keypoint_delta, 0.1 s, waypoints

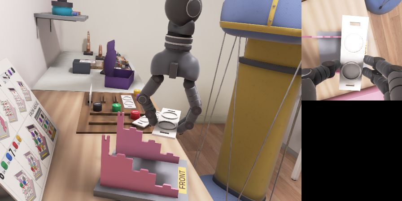R 66 243 538, 0 100 1, 98 0 -18, 48, tips 0 -36 176, 15 35 178, -15 34 178. Base. Camera 1198, 3 34 94, 100 -10 0

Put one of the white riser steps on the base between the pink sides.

R520552475514500496486500499t500515496i500490497m500488497 B500500500
